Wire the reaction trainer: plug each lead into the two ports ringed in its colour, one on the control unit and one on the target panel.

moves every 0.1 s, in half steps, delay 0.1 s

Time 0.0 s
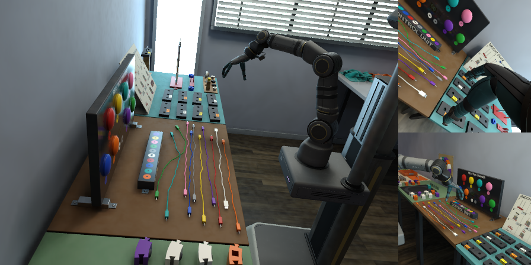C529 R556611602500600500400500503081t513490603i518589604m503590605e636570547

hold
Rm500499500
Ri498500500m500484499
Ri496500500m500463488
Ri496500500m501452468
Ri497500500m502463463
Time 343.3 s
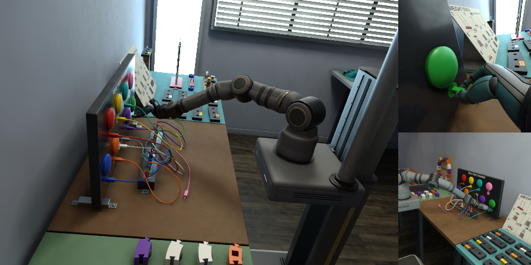C529 R448661572417554490489501599001t513532605i512554607m506538553e557599532

R533482498t500497500
R550466503498498500500t500496500i500499499
R572440507500490500500t500493500i500501499m500500502e574426553
R586420508500480498500i500501499m500499506e597412555
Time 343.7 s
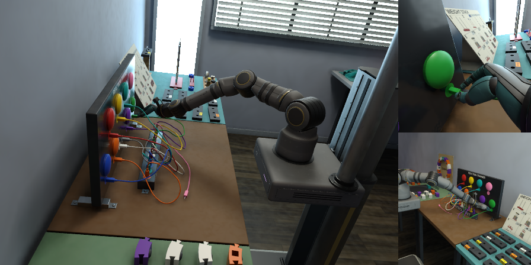C529 R454657572417554489488502599005t513528605i513554606m506537553e563592537

R598410500502470498500t500496500i500500499m500500505
R606410487503466496500m500500503
R613418473503464496500m500500502
R617426461503464496500i500499500
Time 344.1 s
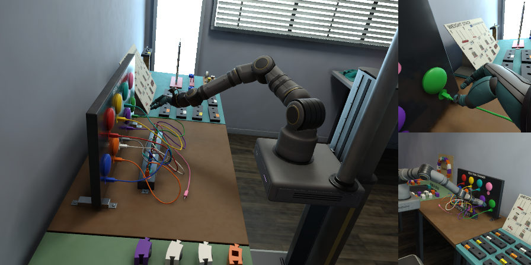C529 R470644571420555477473501596009t513524605i513555605m506537558e581578545

R619436451502462498500
R617442441502462498500m500500502
R611452427502462498500
R604462414503462496500
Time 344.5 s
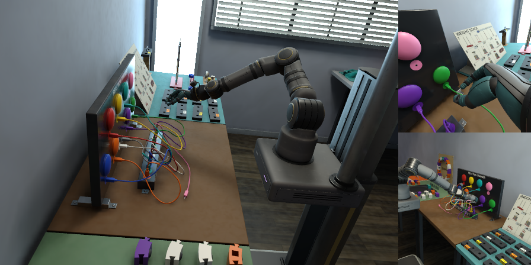C529 R488635562426557463455500589009t513524605i513554605m506537560e602571546

R594474400503462496500m499500502
R584484390502462498500
R577492382502460498500
R570498379502458498500m500500501
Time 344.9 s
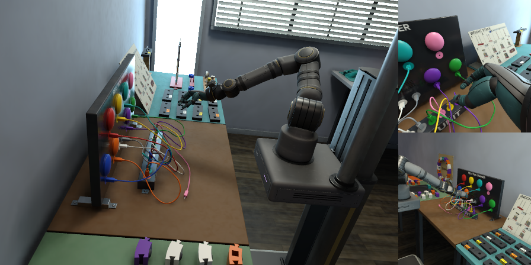C529 R502632545436558451439499579008t513524605i513554605m505536562e618569544

R562506375505456497500
R551516371505454497500
R533530370503454496500
R514544370502454498500
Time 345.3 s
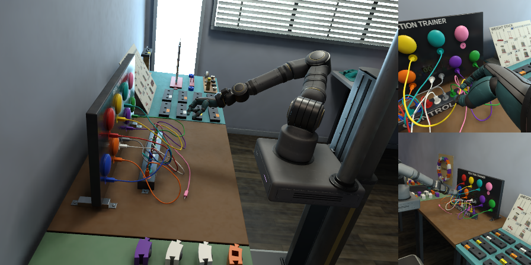C529 R512634526449561439422498563008t513524605i513554605m505536562e626571542

R498558371502458498500
R489568376502460498500
R487574377503464496500
R486578379503466496500
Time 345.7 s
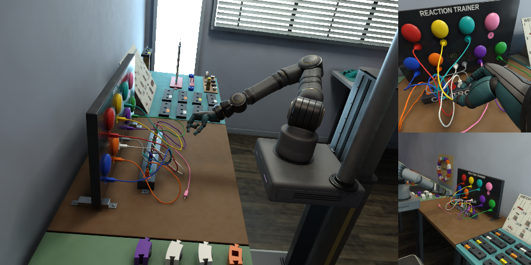C529 R511643506464562430410498544008t513524605i513554605m505536563e617578548

R490582382503468496500
R495586385503468496500
R505594397503468496500
R512600413502470498500
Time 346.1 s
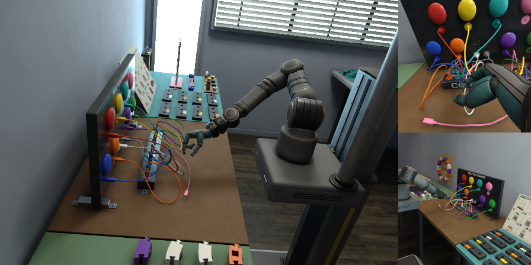C529 R511657488478563426404500528008t513524605i513554605m505536563e602586551

R514594436502474498500
R512578458502480498500
R508550477502486498500
hold
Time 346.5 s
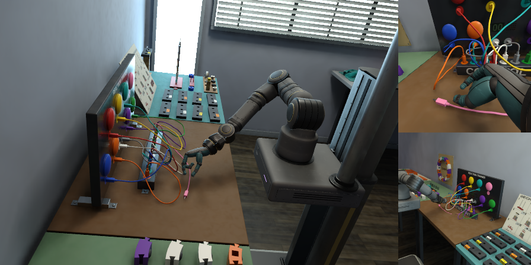C529 R513670479488564424401500516008t513524605i513554605m505536563e596598552

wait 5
R498500500
hold
hold
R498500502
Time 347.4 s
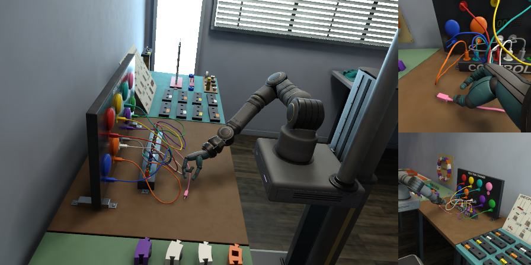C529 R513671479489564424401500514008t513524605i513554605m505536563e596599552

hold
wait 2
R499510486500504500500
R499520473500508500500
R500532459500510500500
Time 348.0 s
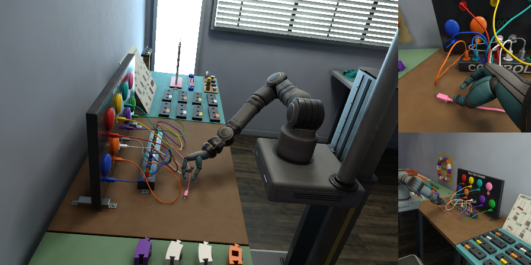C529 R513672477488564424401500516008t513524605i513554605m505536563e594599552

R498534455500512500500
R498532459
R496528465
R495524473
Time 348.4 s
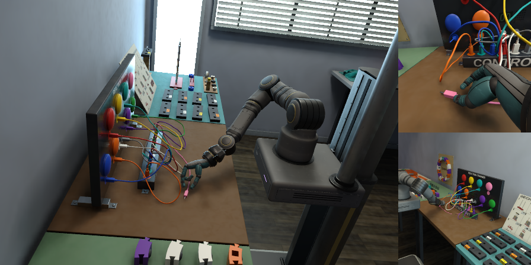C529 R513677471484564425402500521008t513524605i513554605m505536563e588603550

R496520477
R497514485
hold
hold
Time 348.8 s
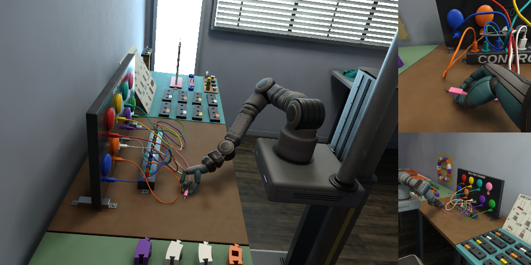C529 R512679468484564425402500521008t514524605i513554605m505536563e585605549

Rt499504500i500498500
Rt499506500i500496500
hold
Rt499506499i501495500
R500502498t499506499i501495500
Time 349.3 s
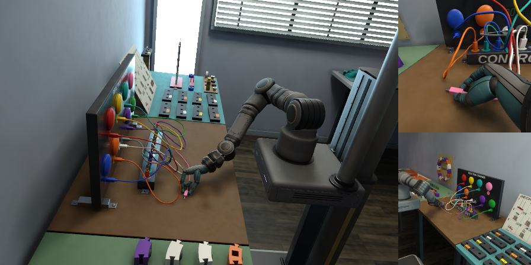C529 R512679468484564425402500521003t514528605i513552605m505536563e585605549

Rt499504499i500497499
Rt499508497i500493497m500500498
Rt500512495i502489495m500500497
Rt500512495i502488495
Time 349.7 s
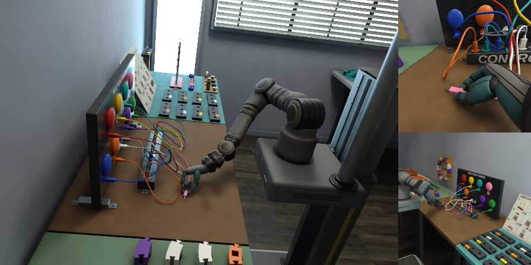C529 R512679468484564425402500521001t514530605i513551605m505537562e585605549

Rt500512496m500500497
Ri501489496m500500497
hold
hold
